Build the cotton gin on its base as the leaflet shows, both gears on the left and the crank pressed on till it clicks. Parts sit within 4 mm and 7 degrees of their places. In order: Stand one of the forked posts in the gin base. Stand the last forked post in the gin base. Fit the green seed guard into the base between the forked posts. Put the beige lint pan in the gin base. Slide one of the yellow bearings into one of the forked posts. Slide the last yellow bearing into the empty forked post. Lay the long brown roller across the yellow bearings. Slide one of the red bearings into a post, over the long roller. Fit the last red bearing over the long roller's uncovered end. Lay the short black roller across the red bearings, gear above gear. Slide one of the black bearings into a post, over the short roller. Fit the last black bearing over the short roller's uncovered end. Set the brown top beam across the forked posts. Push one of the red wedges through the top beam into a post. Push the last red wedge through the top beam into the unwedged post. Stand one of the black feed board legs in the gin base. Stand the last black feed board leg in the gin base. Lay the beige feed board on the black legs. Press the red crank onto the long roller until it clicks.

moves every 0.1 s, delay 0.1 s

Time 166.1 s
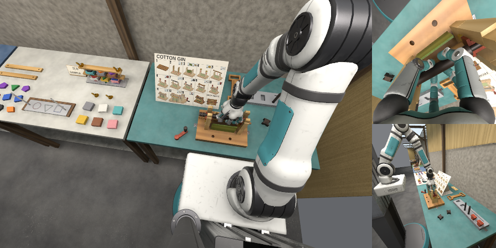C564 R556695350497600501517500599029t500490647i527487646m517524646r483524646l464490648e555541304

Rt500493500i509501501m503504499r497504499l491497501
Ri511503501
Rt500493500i511505501m503504499r497504499l490497501
Rt500493499i512505501m504505499r496505500l492497500
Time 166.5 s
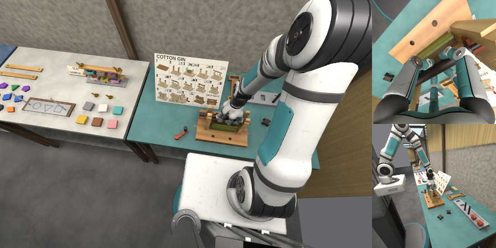C564 R556695350497600501517500599036t500486646i533488647m518526645r481526645l459488649e555541304

Rt500493499i511503501m505507501r495507501l492498500
Rt500493498i510500500m506507501r494507501l493498499
Rt500490500i508495500m504505501r495507501l496499499
Rt500488501i505491499r498503500
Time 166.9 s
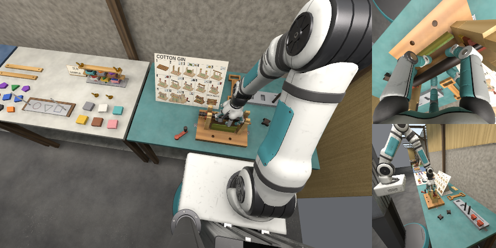C564 R556695350497600501517500599052t500478645i545491648m523533646r476533646l449485649e555541304

Rt500489502i504489499
Rt500493501i506493499l500499500
Rt500496500i506499499l500499499
Rt500498500i504502500m501501501
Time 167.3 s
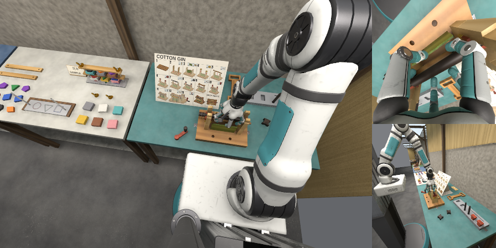C564 R556695350497600501517500599065t500465647i551480647m525535646r474535646l448484648e555541304

R501498499r499501501
R501490499
R501478499
R501462498
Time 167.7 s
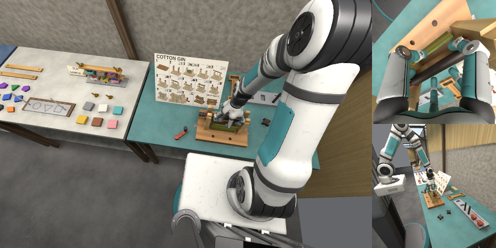C564 R556693350497600501517500599068t500463647i555482647m526536647r474536647l448484647e555540302

R504450496500497500500
R513452489500489500500
R524462482500480500500
R535476477500471499500
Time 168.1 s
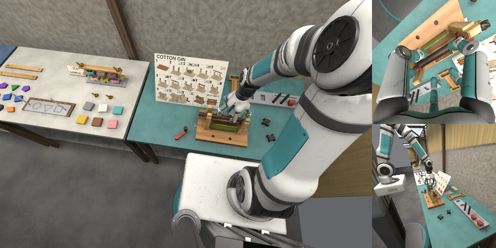C564 R558674349497600501509499600068t500463647i555482647m526536647r473537647l448484647e554532285

R542486475501466499500
R545495477501464499500
R546501480500463499500
R547506484500463498500
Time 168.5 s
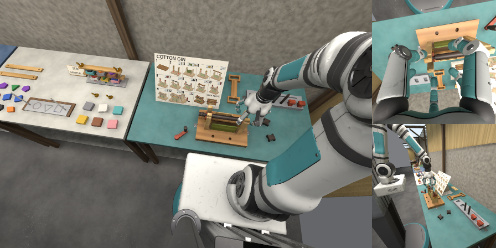C564 R575667339497600501461498592068t500463647i555482647m526536647r473537647l448484647e556529273

R548511488500463498500
R549516492500463498500
R550523496500462499500
R551529500500462499500
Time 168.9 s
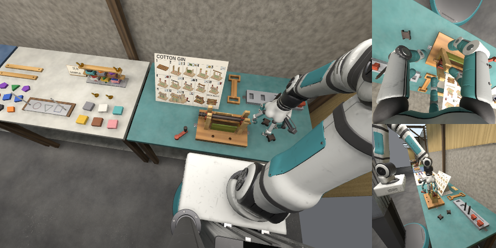C564 R596671333498600500418498557068t500463647i555482647m526536647r473537647l448484647e564530277

R549535503500464498500
R545541506501468498500
R537547507501473499500
R530551506500478499500
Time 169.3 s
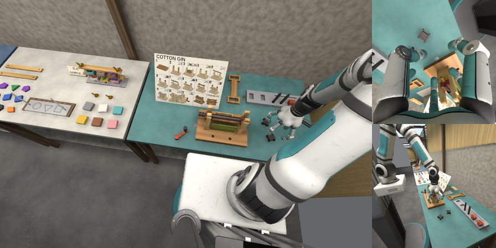C564 R616686334499600500400499506068t500463647i555482647m526536647r473537647l448484647e580539291

R520549504500486498500
R511543503501492498500
R504530501501496499500
R501517499
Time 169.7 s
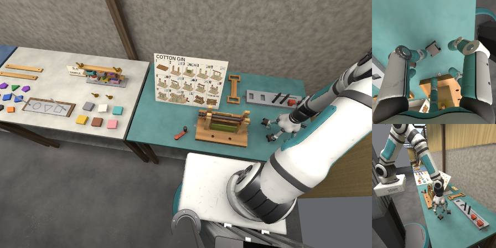C564 R626707337500600500402500482068t500463647i555482647m526536647r473537647l448484647e594554302

R500508499
hold
R499501500
hold
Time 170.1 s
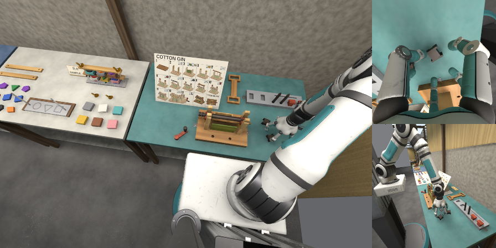C564 R626712337500600500402500481068t500463647i555482647m526536647r473537647l448484647e596557305

hold
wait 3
R499499499
R498499499
hold
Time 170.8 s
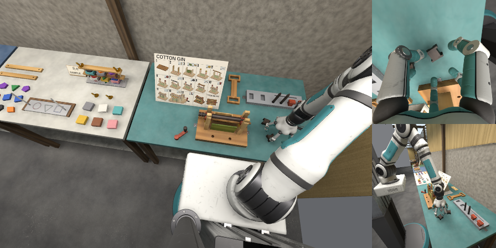C564 R626712337500600500402500481068t500463647i555482647m526536647r473537647l448484647e596557305

hold
hold
R500509499
R499519498
R499526498
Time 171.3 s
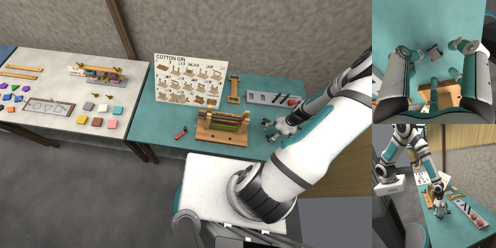C564 R626713337500600500402500481068t500463647i555482647m526536647r473537647l448484647e597559306

R500527498
R499520498
R499511499
R500504500
